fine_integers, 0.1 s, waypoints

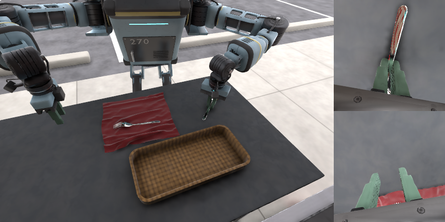R 542 -327 109, 0 -1 -100, -98 -19 0, 35. L 432 264 12, 0 0 -100, -58 -82 0, 7. Base. Camera 969 -1 552, -69 8 -72, 9 100 2
54186,-32733,10894,24203,-19908,53,3454,43208,26352,1205,-29927,9546,-60,687,0,0,0

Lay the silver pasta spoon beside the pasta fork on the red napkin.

54278,-32691,10972,24194,-19902,53,3454,43342,26623,820,-29898,9359,-121,18,25,20,2
